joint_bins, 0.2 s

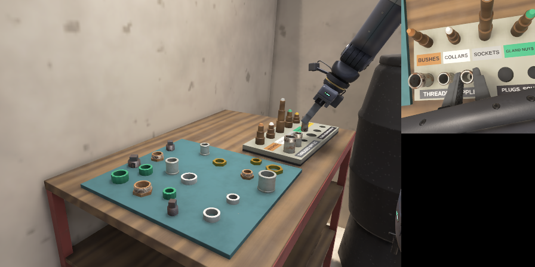R joints 47 39 101 50 32 85, 444 -277 919, 49 7 -87, 13 -99 0, 19. Torso joints 530. Base. Camera 204 628 1168, 55 -77 -32, -81 -59 0

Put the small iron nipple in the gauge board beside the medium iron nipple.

130 137 127 139 124 115 0 128 128 128 128
